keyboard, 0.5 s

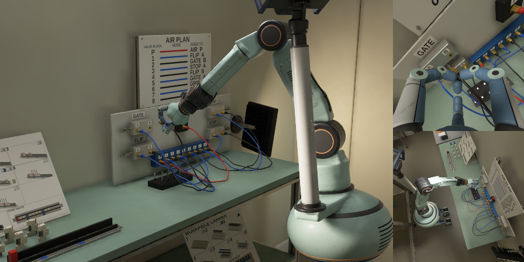R -125 420 2026, -55 55 63, 63 77 -12, 9, tips 0 -12 130, 11 5 132, -12 5 132. Base. Camera 659, 0 21 98, 100 -1 0

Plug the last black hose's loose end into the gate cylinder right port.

> a23 f30 w25 i1 e4 x9
